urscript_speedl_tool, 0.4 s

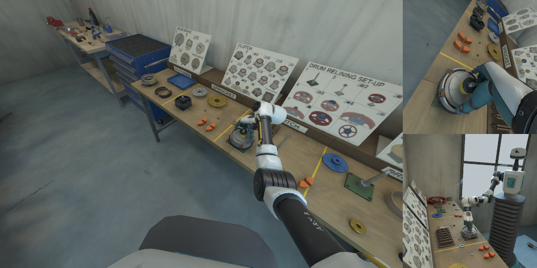R 232 601 533, 0 100 -2, -60 2 80, 70, tips 16 -11 123, 15 105 124, 7 44 74, -10 41 65, -22 39 59. Base. Camera 678, 0 75 66, 100 0 0

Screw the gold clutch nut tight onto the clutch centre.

speedl(in_tool([0.000, 0.000, -0.016, 0.00, 0.00, 0.00]), a=5)
rq_move(126)
set_thumb([0.000, 0.044, 0.003])
set_index([0.000, -0.034, 0.003])
set_middle([0.000, 0.000, 0.000])
set_ring([0.000, 0.000, 0.000])
set_little([0.000, 0.000, 0.000])
set_base([0.000, 0.000, 0.000])
